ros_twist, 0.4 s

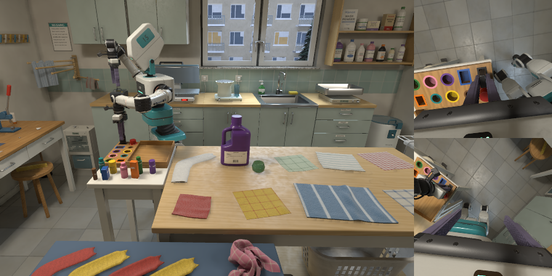R 293 -84 386, 0 0 -100, 0 -100 0, 128. L 343 176 72, 0 0 -100, -51 -86 0, 17. Base. Camera 620 1790 681, -46 -81 -37, -87 49 0

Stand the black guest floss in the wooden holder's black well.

right_twist: {linear: {x: 0.000, y: 0.000, z: 0.000}, angular: {x: 0.00, y: 0.00, z: 0.00}}
right_gripper: {position: 0.128}
left_twist: {linear: {x: -0.001, y: 0.000, z: -0.003}, angular: {x: 0.00, y: 0.00, z: 0.00}}
left_gripper: {position: 0.015}
cmd_vel: {linear: {x: 0.000, y: 0.000}, angular: {z: 0.000}}
